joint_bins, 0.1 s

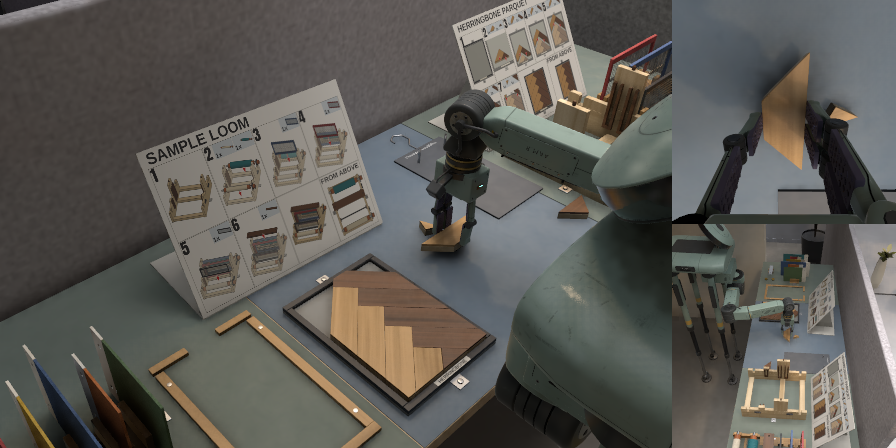R joints 91 99 -81 104 -79 97 -75, 612 -299 865, 0 0 -100, 100 0 0, 43. Torso joints 585. Base. Camera 16 565 1677, 58 -54 -62, -68 -73 0

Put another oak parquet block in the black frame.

126 134 132 127 134 132 140 71 128 128 128 128
